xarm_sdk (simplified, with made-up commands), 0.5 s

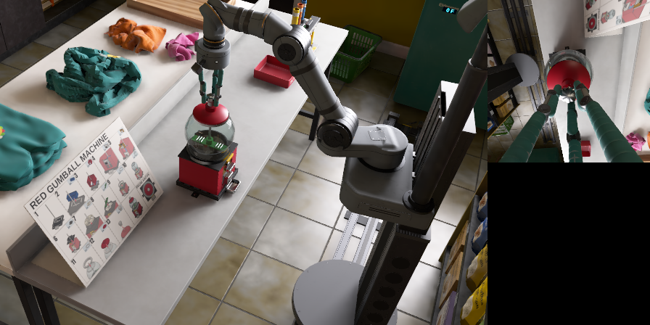R 617 -8 360, 0 0 -100, 89 46 0, 32. Base. Camera 246 1312 1362, 13 -72 -68, -96 -25 8
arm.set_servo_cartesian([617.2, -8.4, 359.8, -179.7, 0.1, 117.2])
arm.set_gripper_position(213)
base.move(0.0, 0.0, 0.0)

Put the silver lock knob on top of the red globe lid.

arm.set_servo_cartesian([618.6, -7.2, 358.7, -180.1, -0.4, 55.3])
arm.set_gripper_position(144)
base.move(0.0, -0.2, 0.0)
